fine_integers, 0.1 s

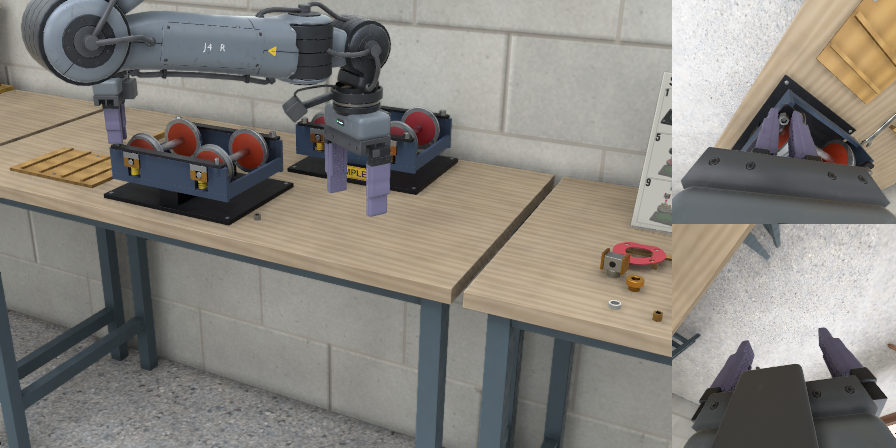R 160 -247 210, 0 0 -100, 0 -100 0, 94. L 35 452 133, 0 0 -100, 55 84 0, 18. Base. Camera -439 -1191 638, 47 79 -39, 86 -52 0
15977,-24656,21027,-31408,55,-23,9400,3538,45222,13350,8965,30105,46,1830,0,0,0

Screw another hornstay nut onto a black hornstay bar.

15987,-24654,21055,-31408,56,-27,9400,3526,45196,13348,2784,31296,46,1830,3,2,0
